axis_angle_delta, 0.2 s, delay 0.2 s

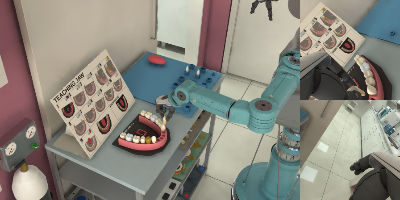R 400 -330 271, 0 0 -100, 98 -20 0, 96, tips 15 -12 123, 21 106 124, 4 106 125. L 436 538 134, 0 0 -100, -100 6 0, 2, tips 15 -33 125, 16 -56 125, 6 -45 65. Base. Camera -174 1494 1133, 45 -63 -63, -81 -59 1

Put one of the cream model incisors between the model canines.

right position: 0.0 0.0 0.0
left position: -1.3 3.6 -0.5; rotation: 0.09 0.11 -0.99 1.1; gripper: 0.0; thumb: 0.1 -0.7 -0.2; index: 0.1 0.7 -0.2; middle: 0.0 0.0 0.0
base: 0.0 0.0 0.0
